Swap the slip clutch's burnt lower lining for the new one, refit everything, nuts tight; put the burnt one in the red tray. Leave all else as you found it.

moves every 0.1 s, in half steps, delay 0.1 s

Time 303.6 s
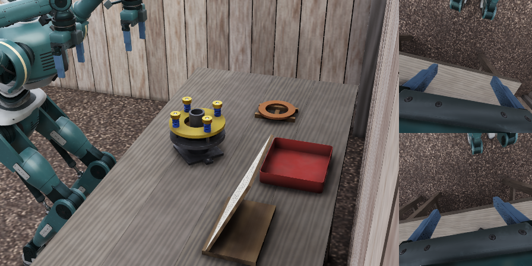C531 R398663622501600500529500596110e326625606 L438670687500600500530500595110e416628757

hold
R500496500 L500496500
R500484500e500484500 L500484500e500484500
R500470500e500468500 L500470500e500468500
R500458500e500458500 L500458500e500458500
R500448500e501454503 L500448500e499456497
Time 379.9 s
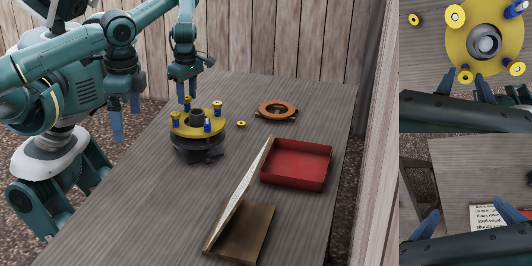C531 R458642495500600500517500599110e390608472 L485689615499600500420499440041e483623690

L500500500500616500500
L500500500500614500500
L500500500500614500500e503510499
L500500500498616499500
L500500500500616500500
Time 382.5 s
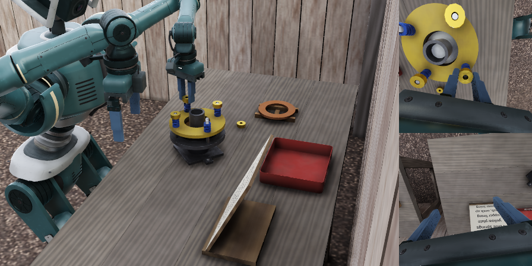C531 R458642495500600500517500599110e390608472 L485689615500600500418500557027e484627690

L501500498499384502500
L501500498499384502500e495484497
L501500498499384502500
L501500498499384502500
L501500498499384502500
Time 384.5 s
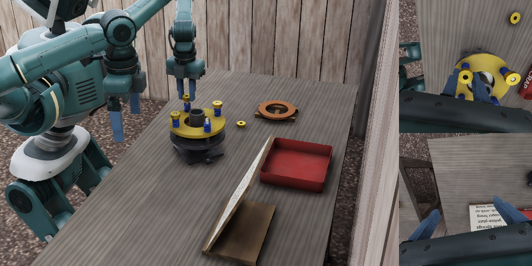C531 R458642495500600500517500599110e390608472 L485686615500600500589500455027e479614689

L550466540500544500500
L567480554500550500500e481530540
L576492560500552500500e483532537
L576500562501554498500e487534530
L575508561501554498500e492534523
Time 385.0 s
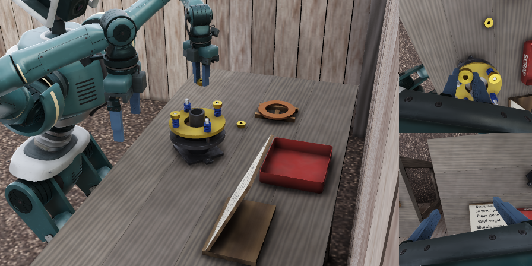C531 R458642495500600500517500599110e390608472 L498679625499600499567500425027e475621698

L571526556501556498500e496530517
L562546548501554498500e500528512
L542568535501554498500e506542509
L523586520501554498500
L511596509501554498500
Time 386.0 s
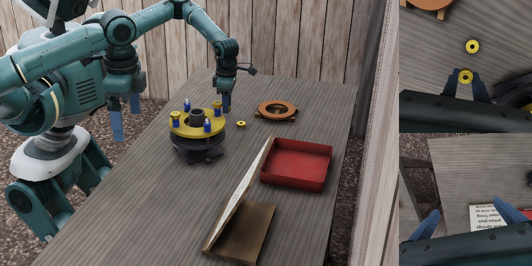C531 R458641495500600500517500599110e390608472 L516715640499600500474500404027e478640701

L499526497
L500508500
hold
hold
L500508500
L500518500
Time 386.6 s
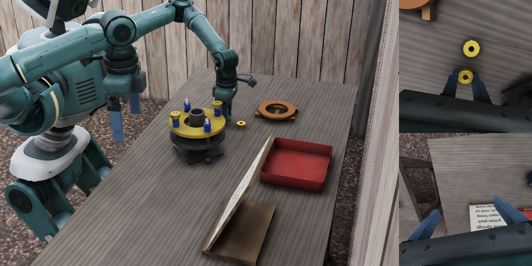C531 R458642495500600500517500599110e390608472 L516722640500600499467499406027e479642701

L500520500
L500514500501500498500
L500508500
hold
hold
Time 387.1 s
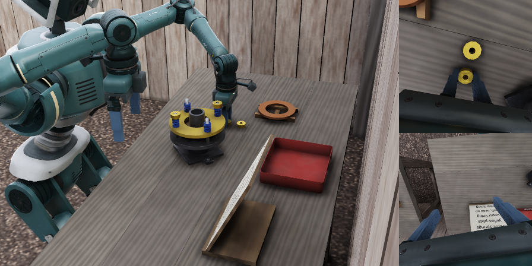C531 R458642495500600500517500599110e390608472 L517725640500600500467500406027e479643700

L500502500500500500519
hold
hold
hold
L500484500499504502500
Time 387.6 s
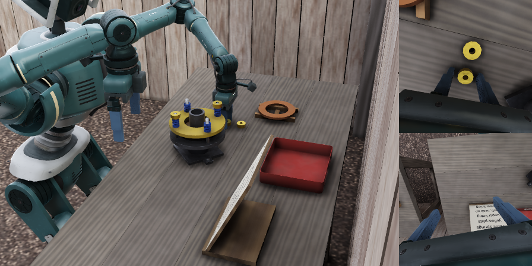C531 R458642495500600500517500599110e390608472 L517726640500600500467500406046e480643700

L500460500499510502500
L500438500500536500500
L500426500501576498500
L500420500500602500500e488476507
L498418499500612500500
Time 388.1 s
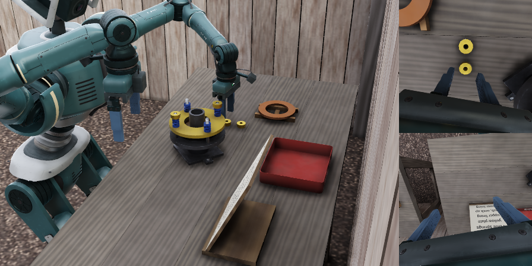C531 R458642495500600500517500599110e390608472 L517714640500600500441500419046e477641702

L499418497500614500500
L499420497500614500500
L498424492500612500500
L496426481500612500500e507472486
L492438461501612498500e518466473
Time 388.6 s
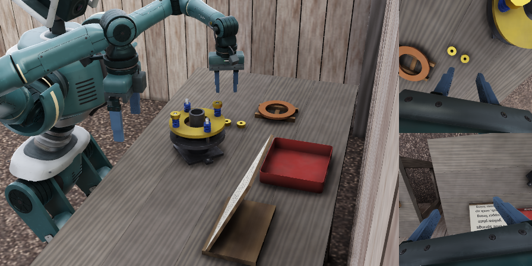C531 R458642495500600500517500599110e390608472 L516690639500600499402500520046e476634702

L486454441501612498500e527468463
L481474430502612501500
L483488424500612500500
L482498421500612500500
L481504423500612500500e536488445
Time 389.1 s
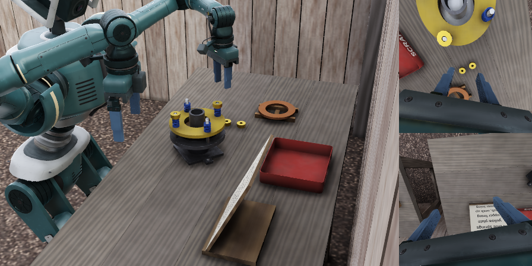C531 R458642495500600500517500599110e390608472 L512681622500600500468500595046e485628690

L483516431500610500500e531494449
L485532442500606500500e529508457
L492540461499590502500e521516471
L497538483499566502500
L499526497498540499500
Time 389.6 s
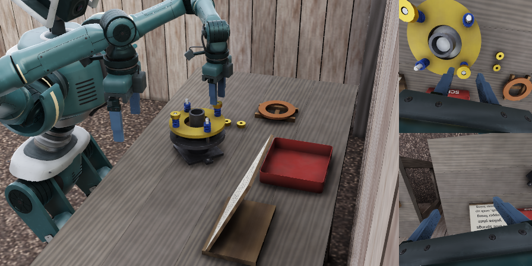C531 R458642495500600500517500599110e390608472 L508687607500600500552500586046e491629680

L499512502498518499500
hold
L500500500
hold
L500500500500498500460
L500500500500500500460
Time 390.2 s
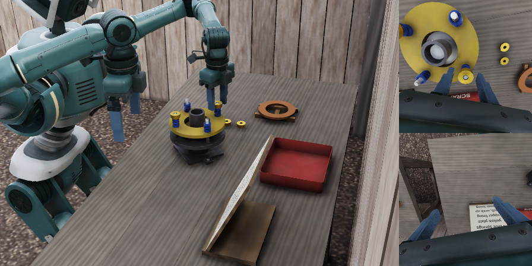C531 R458642495500600500517500599110e390608472 L508691607500600499567501574046e491631680

L500500500500500500460
L500500500500500500465
hold
hold
L500500500500486500500
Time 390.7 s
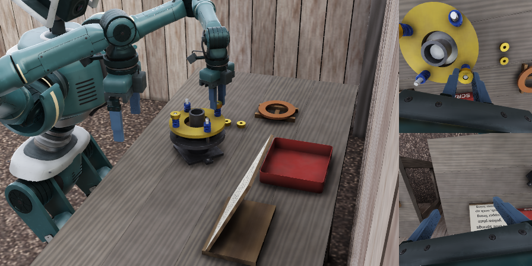C531 R458642495500600500517500599110e390608472 L508691607500600499567501574027e491631680

L500500500500462500500
L500500500500432500500
L500500500500406500500e498486496
L500500500500390500500
L500500500500388500500
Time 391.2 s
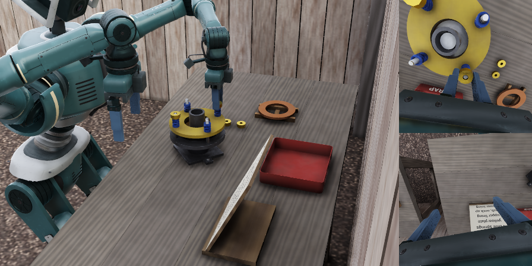C531 R458641495500600500517500599110e390608472 L508691607500600500518500598027e491630680

L500500500499388502500e498488496
L498500499499388502500
L499500497500386500500
L499500497499388502500
L499500497499386502500e496484495
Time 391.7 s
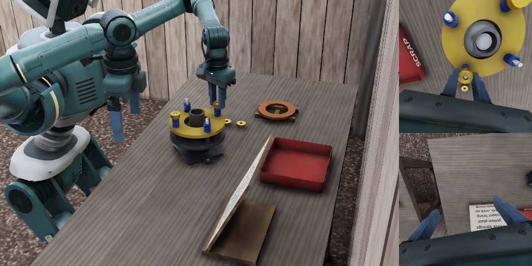C531 R458641495500600500517500599110e390608472 L508691607500600500424500565027e490627680

L501498498500388500500
L501498498500388500500
L501498498499388502500
L501498498500386500500e495484497
L501498498500386500500
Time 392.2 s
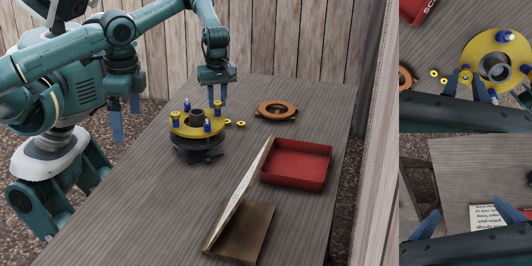C531 R458641495500600500517500599110e390608472 L508691607500600500405500468027e490624679

L501498498498388499500
L501498498498388499500e495482497
L501498498500386500500
L501498498500388500500
L501498498498388499500e492480494
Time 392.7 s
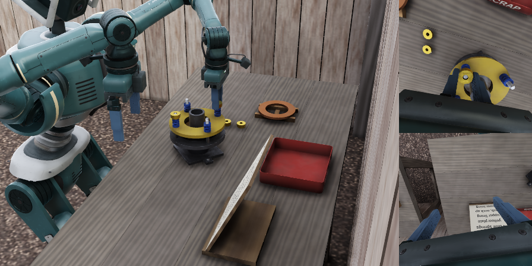C531 R458641495500600500517500599110e390608472 L508691607500600500480500402027e488619678

L501498498498386499500
L501498498500386500500
L503498499500388500500e500500500
L503498499498388499500
L503498499500386500500
